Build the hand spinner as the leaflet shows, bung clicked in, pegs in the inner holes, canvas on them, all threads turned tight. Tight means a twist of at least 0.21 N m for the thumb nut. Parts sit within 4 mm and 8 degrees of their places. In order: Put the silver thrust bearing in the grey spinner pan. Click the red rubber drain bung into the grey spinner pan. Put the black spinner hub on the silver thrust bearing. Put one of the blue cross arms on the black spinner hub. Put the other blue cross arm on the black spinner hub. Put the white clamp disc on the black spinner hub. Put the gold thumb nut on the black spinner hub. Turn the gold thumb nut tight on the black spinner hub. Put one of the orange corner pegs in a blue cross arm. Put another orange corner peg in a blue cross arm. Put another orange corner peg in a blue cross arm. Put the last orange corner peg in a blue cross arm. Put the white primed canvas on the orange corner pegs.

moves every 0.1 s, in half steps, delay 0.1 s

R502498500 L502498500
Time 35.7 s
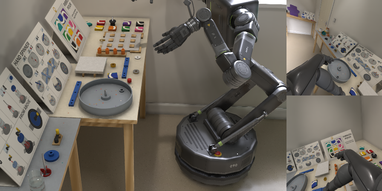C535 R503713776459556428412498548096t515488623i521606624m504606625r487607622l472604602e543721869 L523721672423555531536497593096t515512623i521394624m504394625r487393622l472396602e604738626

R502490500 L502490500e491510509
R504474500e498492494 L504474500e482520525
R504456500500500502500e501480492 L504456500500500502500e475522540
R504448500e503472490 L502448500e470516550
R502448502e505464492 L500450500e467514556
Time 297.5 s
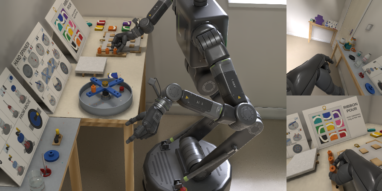C535 R465783765457564437417500557008t515530624i516562625m507544572r490540564l479539557e556709821 L489751546418557496495500600060t515504624i515402625m506457575r490460566l479461560e600754572

Rm500500497r500500497l500500498
Rm500500497r500500497l500500498
Rm500500497r500500497l500501498
hold
R498496500m500500497r500501498l500501498
R498488500
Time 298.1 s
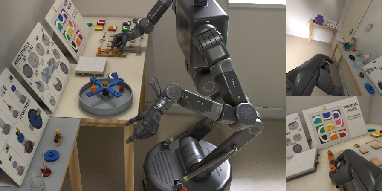C535 R465783765457564437417500557008t515530624i516562625m507544566r490540559l479540553e556709821 L489751546418557496495500600060t515504624i515402625m506457575r490460566l479461560e600754572

R498480498m500500497r500501498l500501498
R496472496
R489464487500498500500
R478458474m500501499r499501499
R464454451500496500500
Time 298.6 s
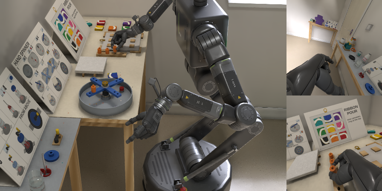C535 R464778764457564437417500556008t515530624i516562625m507544563r491541557l478541551e557708821 L489751546418557496495500600060t515504624i515402625m506457575r490460566l479461560e600754572

R452456430500496500500
R443460413500496500500r500502499
R441464405500496500500
R444468397500496500500
R448470393500496500500e380504464
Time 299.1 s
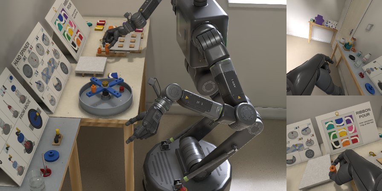C535 R452767744459564435415500553008t515530624i516562625m507545562r490543556l478541551e531705818 L489751546418557496495500600060t515504624i515402625m506457575r490460566l479461560e600754572

R455474392500496500500e381504454
R461480392500496500500e384502444
R463476389e385500434
R469478385500496500500e397512431
R477480384500496500500
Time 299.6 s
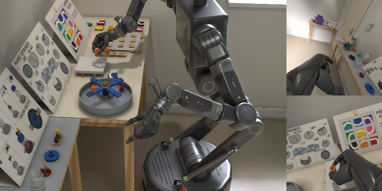C535 R442761717461564434414500550008t515530624i516562625m507545562r490543556l478541551e503706804 L489751546418557496495500600060t515504624i515402625m506457575r490460566l479461560e600754572

R485482384500496500500
R493480383500496502500e421522413
R504482382500496500500e429528408
R515486387500496500500e441540409
R525486388500496500500
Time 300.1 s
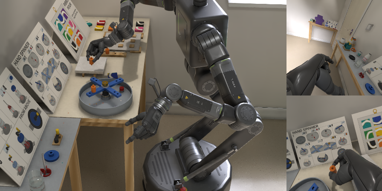C535 R440757691464564433412500547008t515530624i516562625m507545562r490543556l478541551e487711787 L489751545418557496495500600060t515504624i515402625m506457575r490460566l479461560e600754572

R537488393500496500500e456542402
R547488395500494500500e466544401
R558494402e478556402
R570498407498496502500e486558399
R575506422498496502500
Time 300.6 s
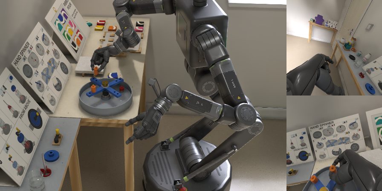C535 R450755664466565432410500544008t515530624i516562625m507545562r490543556l478541551e477722763 L489751545418557496495500600060t515504624i515402625m506457575r490460566l479461560e600754572

R571514438
R558520457500496500500
R540526475e513544465
R523524488e515542483
R510516497e512528495
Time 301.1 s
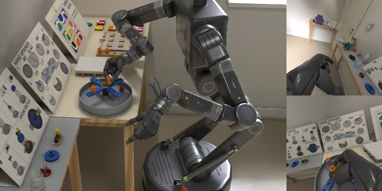C535 R465758649468564430409500541008t515530624i516562625m507545562r490543556l478541551e477732745 L489752545418557496495500600060t515504624i515402625m506457575r490460566l479461560e600754572

Rt502513497e504508498
hold
hold
hold
hold
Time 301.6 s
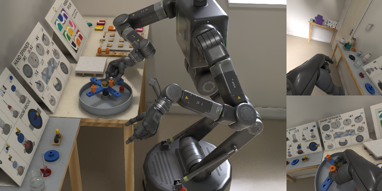C535 R467761649468564430409500541009t516530624i516562625m507545562r490543556l478541551e479736745 L489751545418557496495500600060t515504624i515402625m506457575r490460566l479461560e600754572

hold
R500500502
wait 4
R500498504
hold
R500498504
hold
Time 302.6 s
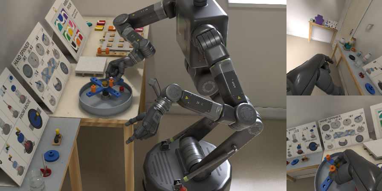C535 R467761649468564430409500541009t516530624i516562625m507545562r490543556l478541551e479736745 L489751545418557496495500600060t515504624i515402625m506457575r490460566l479461560e600754572

hold
R502498498
R504498494
R509500485
R512500477
R514500473
R514500475
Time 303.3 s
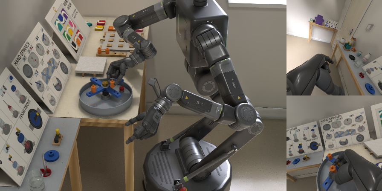C535 R469761645468564430409500541009t516530624i516562625m507545562r490543556l478541551e479738740 L489751545418557496495500600060t515504624i515402625m506457575r490460566l479461560e600754572

R511504485
R507506493
Re506512496
hold
R498500502
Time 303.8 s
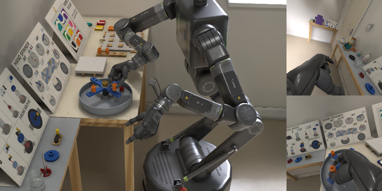C535 R471762642468564430409500541009t516530624i516562625m507545562r490543556l478541551e481740737 L489751545418557496495500600060t515504624i515402625m506457575r490460566l479461560e600754572

hold
hold
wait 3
R498500500
R496502500
R498506500
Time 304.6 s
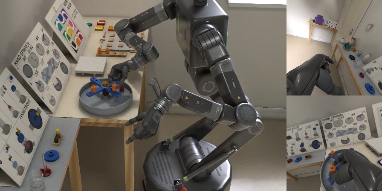C535 R470762642468564430409500541009t516530624i516562625m507545562r490543556l478541551e481740737 L489751545418557496495500600060t515504624i515402625m506457575r490460566l479461560e600754572

R500508500
R500510502
R500508502
R500508502e506514502
Re506514502
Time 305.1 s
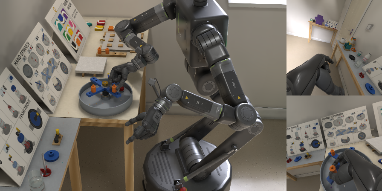C535 R470764642468564430409500541009t516530624i516562625m507545562r490543556l478541551e482742737 L489751545418557496495500600060t515504624i515402625m506457575r490460566l479461560e600754572

R498502502500500498500
hold
hold
hold
hold
Rt501513496i501489497
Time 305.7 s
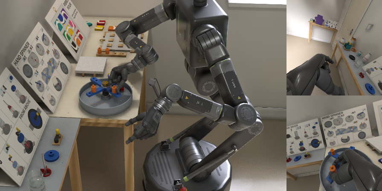C535 R470765642469565430409500541009t516530624i516562625m507545562r490543556l478541551e482743738 L489751545418557496495500600060t515504624i515402625m506457575r490460566l479461560e600754572

Rt500506499i500495499
Rt500499500i501500500
Ri501500500
Rt500498500i500501500
Rt500498500i500502500
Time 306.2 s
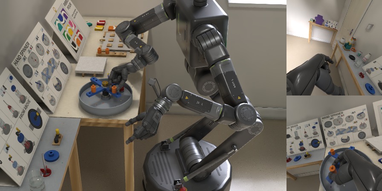C535 R470765642469565430409500541012t516528624i516564625m507545562r490543556l478541551e482743738 L489751545418557496495500600060t515504624i515402625m506457575r490460566l479461560e600754572

Rt500497500i500503500
Rt500497500i500503500m500500501
Ri500503500m500499505r500499502l501498503
Rt500498500i500503500m500499506r500498506l500498505
Ri499502500m499500506r500498504l500499504
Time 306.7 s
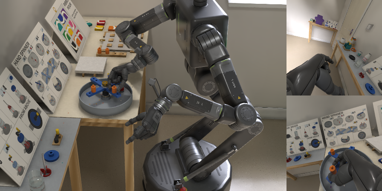C535 R470765642469565430409500541017t515525624i516568625m507544567r490542558l479540554e482743738 L489751545418557496495500600060t515504624i515402625m506457575r490460566l479461560e600754572

Rm499500506r500499506l500500502
Rm500499505r500499505l501500502
hold
Rm500500502r500500502l500500502
Rl500500502
R500496502
R500490502
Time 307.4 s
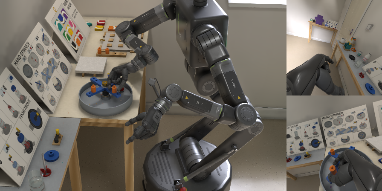C535 R470765642469565430409500541018t515524624i515569625m506543574r490540566l478539558e482743738 L489751545418557496495500600060t515504624i515402625m506457575r490460566l479461560e600754572

R500482502
R500472502
R496462504t500498500i500502500
R483450511e486474503
R470442524500502500500t500499500e483466517
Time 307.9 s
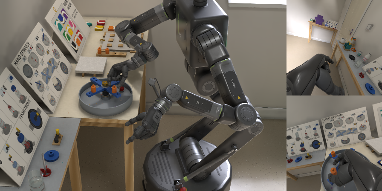C535 R470760642469565430409500541019t515523624i515570625m506543574r490540566l478539559e481741737 L489751545418557496495500600060t515504624i515402625m506457575r490460566l479461560e600754572

R452444542500504500500e483464541
R435452561e489466565
R427468578498504500500e497470590
R426482594e510478605
R433494603500504500500l500500501e519480612
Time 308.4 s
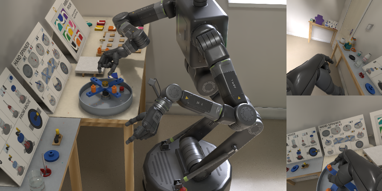C535 R458749653467565431410501543020t515522624i515571625m506544574r490540566l478539559e478733750 L489751545418557496495500600060t515504624i515402625m506457575r490460566l479461560e600754572

R441504608500504500500e529482615
R451508610500504502500e539482614
R461514615500504500500e549484614
R468518618500504500500e559482611
R476520620500504500500e568478606
